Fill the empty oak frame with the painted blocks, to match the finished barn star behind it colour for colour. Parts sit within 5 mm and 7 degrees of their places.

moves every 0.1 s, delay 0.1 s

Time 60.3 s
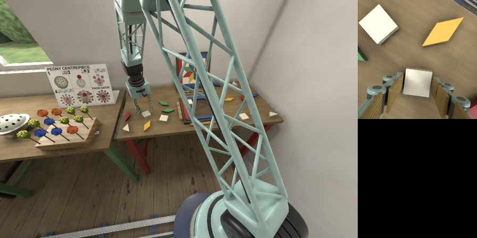C548 R444657408500600500415500448055e490484343

R500500500500500500490
R500500500500500500490
R500500500500500500490
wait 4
R500494500
R500487500
R502479500
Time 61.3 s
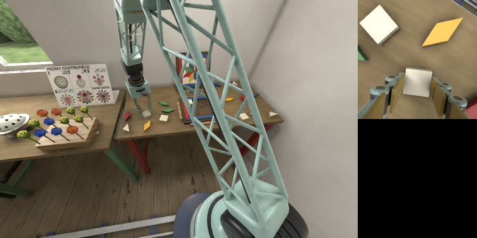C548 R444655407500600500415500448054e490484342

R505477500
R516479499499502500500
R529484499499504501500
R545492499499506502500
R557497499499508502500
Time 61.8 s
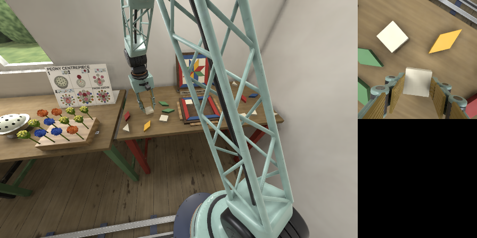C548 R453645407498600500413499451054e498477338

R563500499498509502500
R564499499498509501500
R564500499499509500500
R565500498499508500500
R564500499499508500500
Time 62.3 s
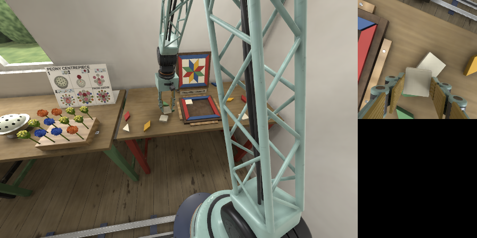C548 R487645407492600500406493466054e519469338

R565500499498509500500
R564502498498509500500
R562504498498508500500
R553505499498507500500
R543506499498506499500
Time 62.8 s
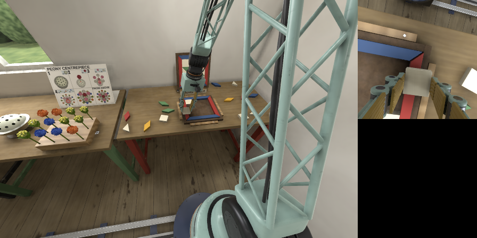C548 R521646406487599499403487482054e540466339

R527506499499504498500
R513504500
hold
R500501501
hold
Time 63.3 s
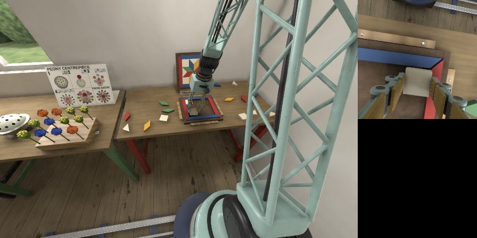C548 R531648406488599498402488487054e547466341

R500500500
hold
R500502500
R500504501
R500508501
